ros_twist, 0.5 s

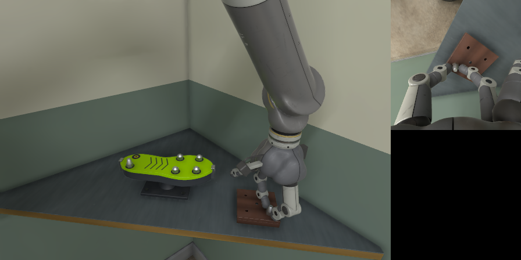R 658 -41 45, 0 0 -100, 21 98 0, 14, tips 0 -21 176, 30 125 157, 0 17 178, -30 125 157. Base. Camera 294 -288 461, 47 75 -47, 84 -54 -1

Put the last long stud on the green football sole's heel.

twist: {linear: {x: 0.000, y: 0.000, z: 0.000}, angular: {x: 0.00, y: 0.00, z: 0.00}}
gripper: {position: 0.000}
thumb: {thumb_x: 0.000, thumb_y: 0.004, thumb_z: -0.002}
index: {index_x: 0.000, index_y: -0.007, index_z: 0.007}
middle: {middle_x: 0.000, middle_y: -0.010, middle_z: -0.005}
ring: {ring_x: 0.000, ring_y: -0.012, ring_z: 0.009}
cmd_vel: {linear: {x: 0.000, y: 0.000}, angular: {z: 0.000}}
